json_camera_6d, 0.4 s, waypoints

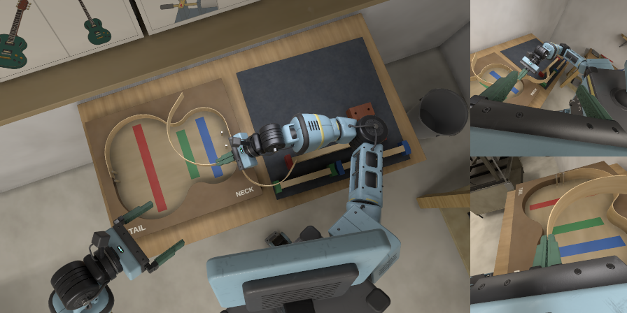R -49 18 1134, -77 35 53, -33 -93 15, 1. L -165 158 779, 73 -46 51, 66 66 -34, 110. Base. Camera 1271, 0 -17 -99
{"right": {"position": [-0.049, 0.018, 1.134], "rotation": [-0.543, 0.057, -0.838, -0.325, -0.934, 0.147], "gripper": 0.001}, "left": {"position": [-0.165, 0.158, 0.779], "rotation": [0.178, -0.585, -0.792, 0.664, 0.665, -0.342], "gripper": 0.110}, "base": [0.000, 0.000, 0.000]}

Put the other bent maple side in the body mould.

{"right": {"position": [-0.109, 0.064, 1.126], "rotation": [-0.413, 0.270, -0.870, -0.694, -0.711, 0.109], "gripper": 0.000}, "left": {"position": [-0.165, 0.158, 0.779], "rotation": [0.178, -0.584, -0.792, 0.664, 0.665, -0.342], "gripper": 0.110}, "base": [0.000, 0.000, 0.000]}
